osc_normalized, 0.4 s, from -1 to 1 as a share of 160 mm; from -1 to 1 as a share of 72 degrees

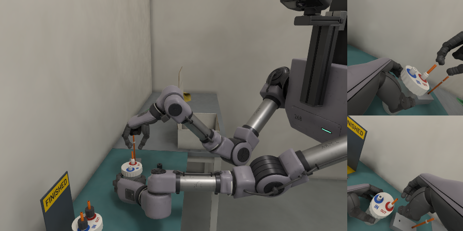R 641 -216 182, 15 -5 -99, 94 -30 16, 21, tips 15 30 125, 22 66 124, 5 66 125, -12 41 62, -27 38 56. L 662 -181 73, -26 -93 -27, -96 27 -1, 56, tips 15 -13 124, 24 -83 125, 5 -85 125, -14 -83 122, -34 -77 109. Base. Camera 732 624 594, -25 -91 -33, -96 27 0

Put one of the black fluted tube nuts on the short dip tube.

[-0.317, -0.323, -0.314, 0.017, -0.122, -0.062, 0.06, 0.000, -0.058, 0.000, -0.003, 0.023, 0.010, 0.000, 0.054, 0.000, 0.001, -0.007, 0.020, 0.001, -0.005, 0.008, 0.000, 0.000, 0.000, 0.000, 0.000, 0.000, 0.14, 0.000, 0.000, 0.000, 0.000, 0.000, 0.000, 0.000, 0.000, 0.000, 0.000, 0.000, 0.000, 0.000, 0.000, 0.000, 0.000, 0.000, 0.000]
